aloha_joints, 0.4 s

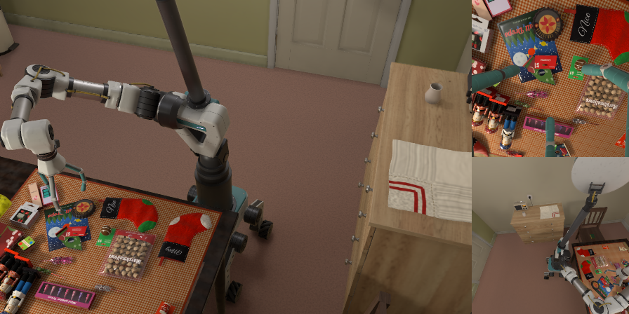R joints 146 54 -113 94 -67 99 129, 560 -259 959, -1 0 -100, 4 100 0, 105, tips 0 -58 200, 51 30 200, -52 30 200. Torso joints 153. Base. Camera 1257 700 2228, -62 -29 -72, -42 91 -1
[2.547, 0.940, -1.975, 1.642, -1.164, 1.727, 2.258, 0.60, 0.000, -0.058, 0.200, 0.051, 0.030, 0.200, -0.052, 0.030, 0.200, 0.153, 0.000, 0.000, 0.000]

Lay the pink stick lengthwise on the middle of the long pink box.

[2.365, 0.803, -2.020, 1.430, -1.223, 1.561, 2.177, 0.40, 0.000, -0.039, 0.200, 0.035, 0.020, 0.200, -0.035, 0.020, 0.200, 0.154, 0.000, 0.000, 0.000]
